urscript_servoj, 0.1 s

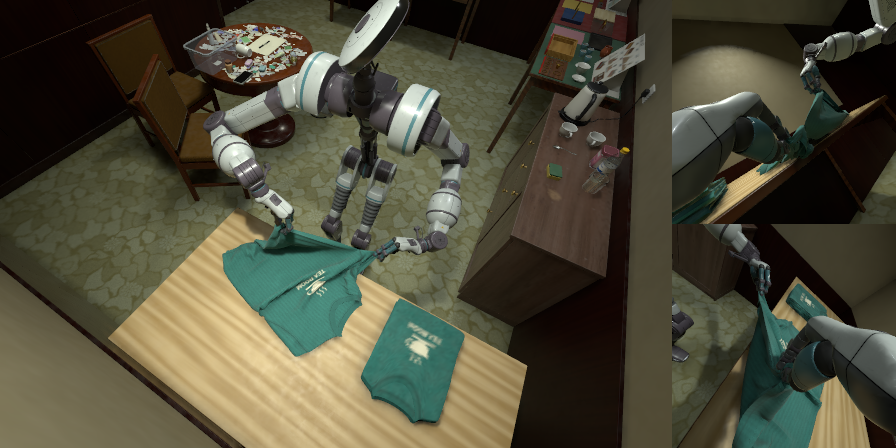R joints 53 54 -43 132 79 -73 -29, 476 -111 994, 11 -1 -99, 1 100 -1, 0, tips 15 58 150, 30 71 156, 5 76 157. L joints -31 17 22 120 -47 53 70, 316 270 847, 63 -55 -55, -41 36 -84, 0, tips 23 -60 151, 31 -75 158, 7 -52 149. Torso joints 517. Base. Camera 985 370 2012, -51 -24 -83, -49 87 5
servoj([0.9319, 0.9399, -0.7508, 2.3104, 1.3761, -1.2701, -0.5105]) # right
rq_move(255) # right
set_thumb([0.015, 0.058, 0.150]) # right
set_index([0.030, 0.071, 0.156]) # right
set_middle([0.005, 0.076, 0.157]) # right
servoj([-0.5381, 0.2932, 0.3799, 2.0969, -0.8226, 0.9260, 1.2284]) # left
rq_move(255) # left
set_thumb([0.023, -0.060, 0.151]) # left
set_index([0.031, -0.075, 0.158]) # left
set_middle([0.007, -0.052, 0.149]) # left
set_torso([0.517])
set_base([0.000, 0.000, 0.0000])

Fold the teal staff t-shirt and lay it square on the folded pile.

servoj([0.9284, 0.9404, -0.7530, 2.3264, 1.3636, -1.2696, -0.4961]) # right
set_thumb([0.026, 0.085, 0.135]) # right
set_index([0.029, 0.041, 0.142]) # right
set_middle([0.007, 0.055, 0.147]) # right
servoj([-0.5631, 0.2826, 0.4061, 2.0983, -0.7950, 0.9633, 1.2126]) # left
set_thumb([0.026, -0.090, 0.134]) # left
set_index([0.028, -0.037, 0.141]) # left
set_middle([0.007, -0.050, 0.147]) # left
set_base([0.000, 0.000, 0.0002])
